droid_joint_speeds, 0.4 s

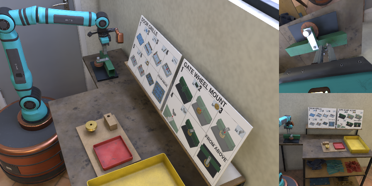R joints 12 -5 105 0 80 -7, 598 -114 119, 0 0 -100, 9 100 0, 15. Base. Camera 176 -1670 1123, 30 70 -65, 92 -39 0

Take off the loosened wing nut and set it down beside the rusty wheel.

[-0.02, 0.00, 0.07, -0.02, -0.07, 0.02, 1.00, 0.000, 0.000, 0.000]
